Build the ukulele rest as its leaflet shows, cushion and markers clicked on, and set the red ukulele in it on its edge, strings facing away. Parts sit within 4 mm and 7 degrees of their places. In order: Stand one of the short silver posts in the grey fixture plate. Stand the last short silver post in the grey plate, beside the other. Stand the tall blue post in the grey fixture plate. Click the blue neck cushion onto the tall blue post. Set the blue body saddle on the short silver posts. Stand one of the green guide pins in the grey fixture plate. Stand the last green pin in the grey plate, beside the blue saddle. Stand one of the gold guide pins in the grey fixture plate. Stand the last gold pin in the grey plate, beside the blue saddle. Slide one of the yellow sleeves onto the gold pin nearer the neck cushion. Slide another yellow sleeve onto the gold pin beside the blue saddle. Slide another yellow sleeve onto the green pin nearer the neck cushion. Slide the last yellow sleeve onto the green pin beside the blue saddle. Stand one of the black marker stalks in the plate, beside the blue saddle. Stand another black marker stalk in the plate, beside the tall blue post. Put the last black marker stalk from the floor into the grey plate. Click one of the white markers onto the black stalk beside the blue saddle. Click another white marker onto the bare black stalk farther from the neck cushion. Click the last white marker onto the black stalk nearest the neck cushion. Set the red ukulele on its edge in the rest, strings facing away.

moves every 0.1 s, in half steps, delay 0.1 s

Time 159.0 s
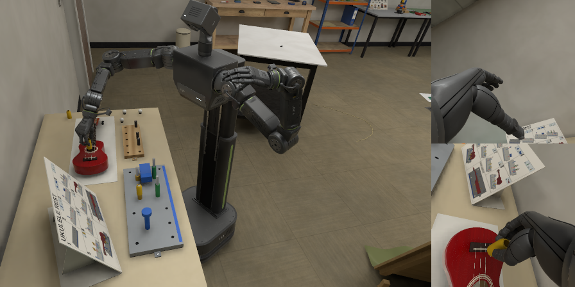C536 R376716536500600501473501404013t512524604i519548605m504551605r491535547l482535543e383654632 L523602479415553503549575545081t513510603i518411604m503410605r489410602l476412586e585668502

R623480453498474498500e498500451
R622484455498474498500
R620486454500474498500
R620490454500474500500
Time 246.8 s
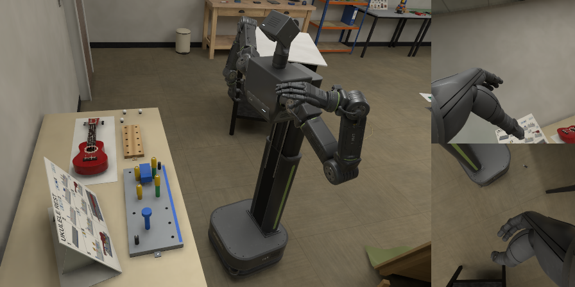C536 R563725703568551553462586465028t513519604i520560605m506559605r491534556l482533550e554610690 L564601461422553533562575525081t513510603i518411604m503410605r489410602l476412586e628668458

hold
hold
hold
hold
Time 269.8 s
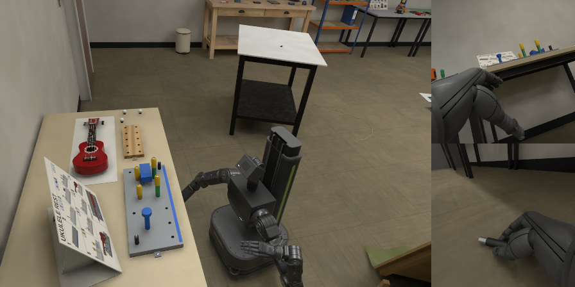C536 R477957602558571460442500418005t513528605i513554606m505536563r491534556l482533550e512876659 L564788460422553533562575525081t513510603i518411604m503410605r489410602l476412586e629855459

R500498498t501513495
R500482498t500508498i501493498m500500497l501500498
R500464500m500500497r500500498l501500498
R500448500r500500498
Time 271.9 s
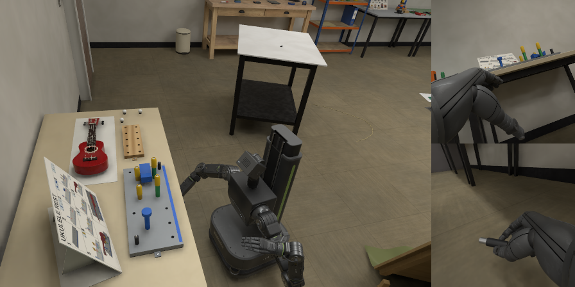C536 R477937602558571460442500418004t513529605i513553605m505538553r492536548l482534544e512861668 L563781460422553533562575525081t513510603i518411604m503410605r489410602l476412586e629849459

R500438500e499442504 L502438500e501440496
R500440500e499444504 L500440500e501440496
R500442500e500446502 L500442500e500444498
R500444500e500448500 L502444502e500446500
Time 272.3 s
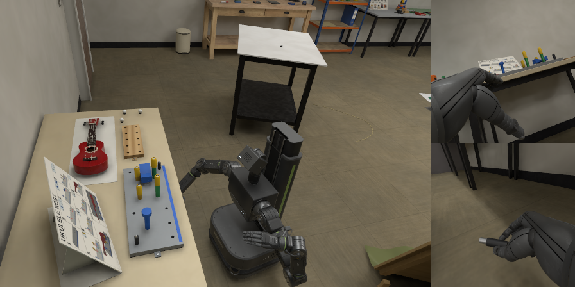C536 R477927602558571460442500418004t513529605i513553605m505538553r492536548l482534544e512851669 L564771460422553533562575525081t513510603i518411604m503410605r489410602l476412586e629838458

R500446500e500448498 L502446502e500448500
R500448500e500448498 L502448502e500450500
R500448500e500448500 L502448500e500450500
R500450500e500450500 L502450500e500450500
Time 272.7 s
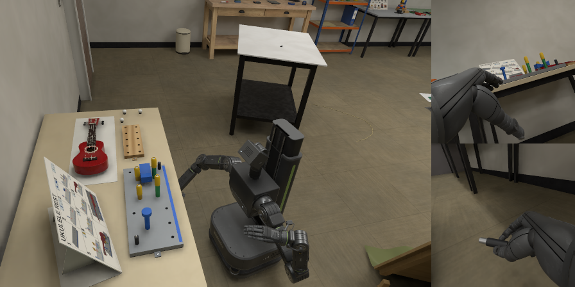C536 R477918602558571460442500418004t513529605i513553605m505538553r492536548l482534544e512842669 L564761460422553533562575525081t513510603i518411604m503410605r489410602l476412586e629829458

R500448500e500450500 L502448500e500450500
R500450500e500450498 L500450500e500450500
R500446500e500448500 L500446502e500448500
R502448500e500450500 L502448502e500450500
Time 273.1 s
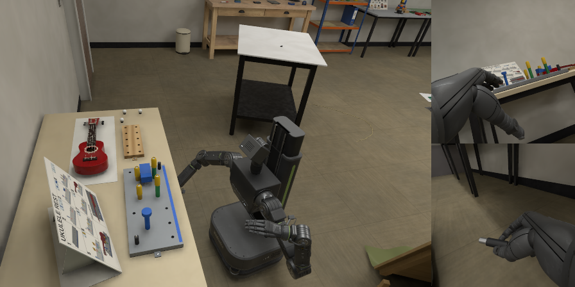C536 R477909602558571460442500418004t513529605i513553605m505538553r492536548l482534544e512833669 L564752460422553533562575525081t513510603i518411604m503410605r489410602l476412586e629820458

R500450502e500450500 L502450502e500450500
R500452502e500452500 L502452500e500452500
R500450500e500452500 L502452500e500452500
R502450500e500452500 L502450500e500452500
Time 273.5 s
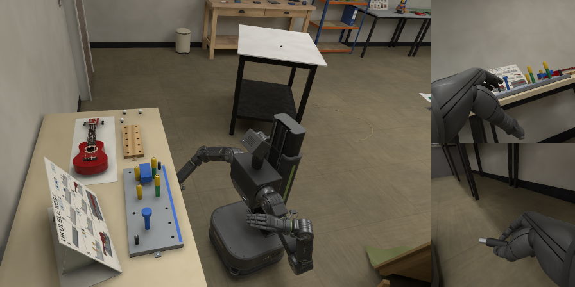C536 R477900602558571460442500418004t513529605i513553605m505538553r492536548l482534544e512824669 L564744460422553533562575525081t513510603i518411604m503410605r489410602l476412586e629811458

R502450500e500450500 L502450500e500450500
R500450500e500452498 L502450500e500450500
R500446500e500450500 L502448502e500448500
R500448500e500448500 L502448502e500448500
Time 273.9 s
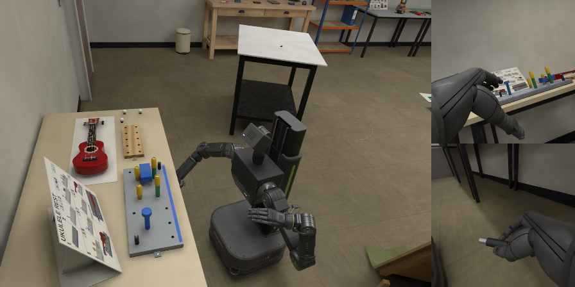C536 R477891602558571460442500418004t513529605i513553605m505538553r492536548l482534544e512815669 L564735460422553533562575525081t513510603i518411604m503410605r489410602l476412586e629802458

R500450500e498450500 L502448502e500450500
R500452500e498452498 L500450500e500452500
R500448500e500450500 L500448500e500448500
R502448500e500450500 L502448500e500450500
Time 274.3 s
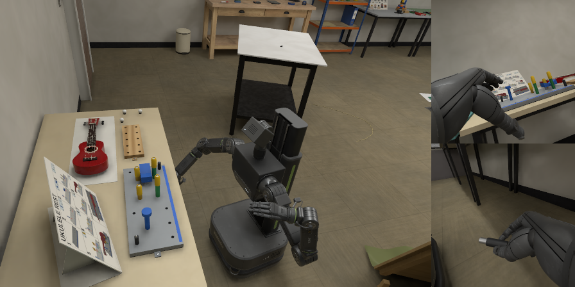C536 R477882602558571460442500418004t513529605i513553605m505538553r492536548l482534544e512807669 L563726460422553533562575525081t513510603i518411604m503410605r489410602l476412586e629794458

R502446500e500448500 L502448502e500448500
R500446500e500448500 L502448502e500448500
R500446502e500448500 L502446500e500448500
R500448502e500450500 L502448500e500448500
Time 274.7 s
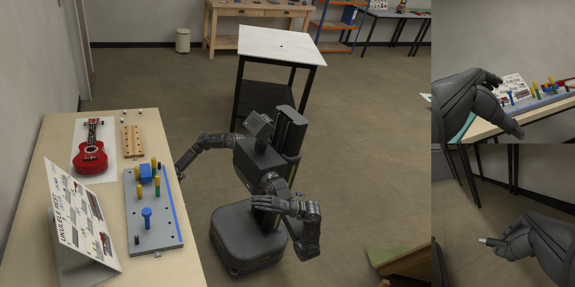C536 R477873601558571460442500418004t513529605i513553605m505538553r492536548l482534544e512797669 L563717460422553533562575525081t513510603i518411604m503410605r489410602l476412586e629784458

R502450500t500507498e500450500 L502448500e500450500
R502452500e500452498 L502450502e500452500
R500450500e498450498 L502450502e500450500
R500448500e498450498 L502450502e500450500
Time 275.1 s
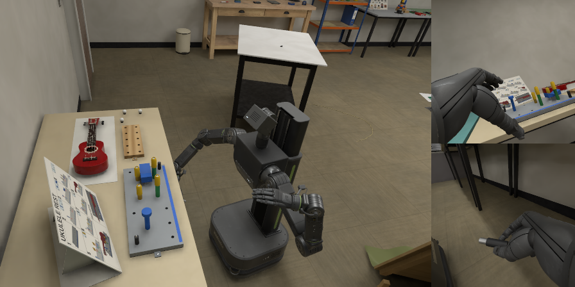C536 R477864602558571460442500418004t513529605i513553605m505538553r492536548l482534544e512788669 L563708460422553533562575525081t513510603i518411604m503410605r489410602l476412586e629775458

R500448500e500448500 L502448500e500450500
R500448500e500450500 L502448500e500450500
R502448500e500450500 L502448500e500450500
R502450500e500450498 L502450502e500450500
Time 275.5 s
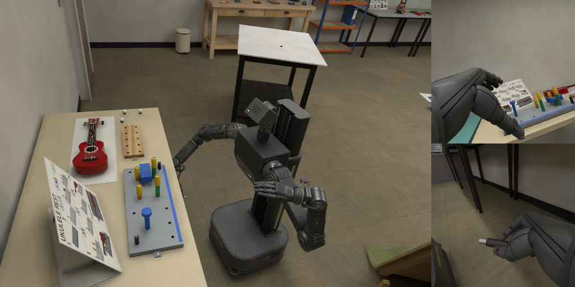C536 R477855602558571460442500418004t513529605i513553605m505538553r492536548l482534544e512780669 L564699460422553533562575525081t513510603i518411604m503410605r489410602l476412586e629767458

R502454502e501452496 L502454502e500454502
R500460502e500456492 L502460500e499460504
R500466500e499464494 L502466500e499466504
R500474500e499474496 L502474500e500474502
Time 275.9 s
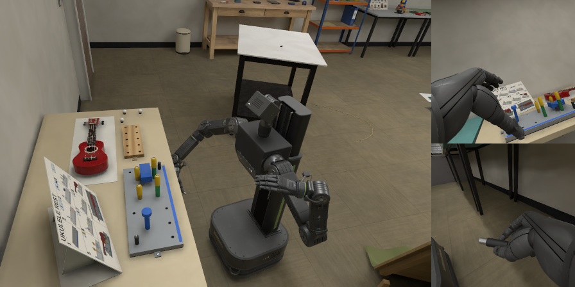C536 R477847602558571459442500418004t513529605i513553605m505538553r492536548l482534544e512771668 L563691460422553533562575525081t513510603i518411604m503410605r489410602l476412586e629758459

R500482500e500484500 L502482500
hold
hold
hold
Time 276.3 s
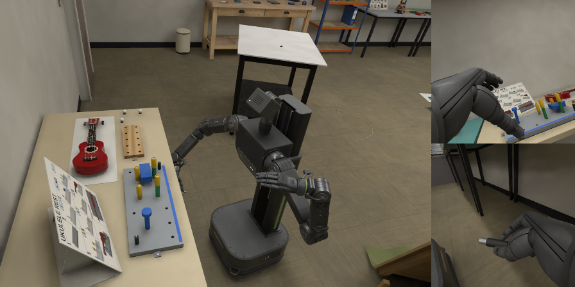C536 R477845602558571460442500418004t513529605i513553605m505538553r492536548l482534544e512768667 L564689460422553533562575525081t513510603i518411604m503410605r489410602l476412586e629755459

R506494481501496506500
R512488455503490515500 L502498502
R520482425507484524500
R526476405510480531500
R533472393509478535500i502491497
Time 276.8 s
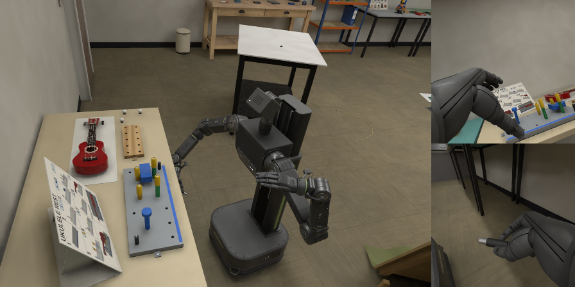C536 R478844595554576464447498415004t513529605i513553605m505538553r492536548l482534544e511767667 L563688460422553533562575525081t513510603i518411604m503410605r489410602l476412586e629755459

R536468389509478537500t501510497i502489496e464484476
R540466390506476538500t501511496i502487496l500501499e456480468
R541462394506476538500t502514495i502486495e451480461
R544462399506476538500t501516494i502485494r500501499
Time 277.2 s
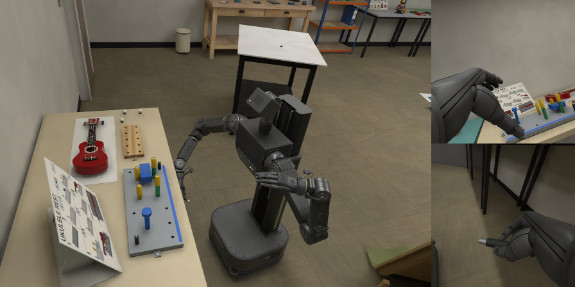C536 R484839576540588475460493409004t513529605i513552605m505538553r492536548l482535543e505764663 L563688460422553533562575525081t513510603i518411604m503410605r489410602l476412586e629755459

R546462401506474538500t502517494i503483494
R547462404504474538500
R546462408504474540500t502514495i503486495
R545460412502476539500t501509497i501491497
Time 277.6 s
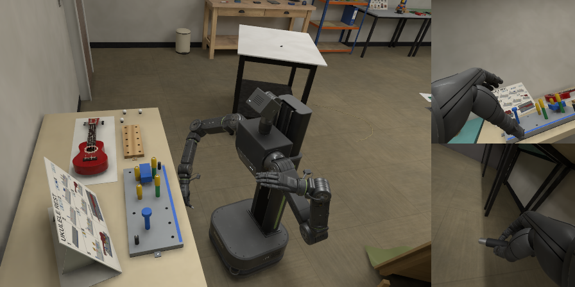C536 R491833559522596484477489403003t513529604i514552605m505538553r492536547l482535543e498764655 L563688460422553533562575525081t513510603i518411604m503410605r489410602l476412586e629755459

R547460416502476539500t501507498i500493498
R548462420502476539500
R549462423500476539500
R549464425498476538500
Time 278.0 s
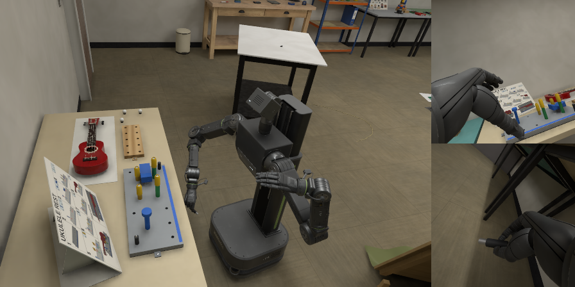C536 R499827543501599487495487401004t513528605i513552605m505538553r492536547l482535543e497770645 L564688460422553533562575525081t513510603i518411604m503410605r489410602l476412586e629755459

R550466429498474538500
R550468431498474538500
R549470435498474538500
R547472434496474538500
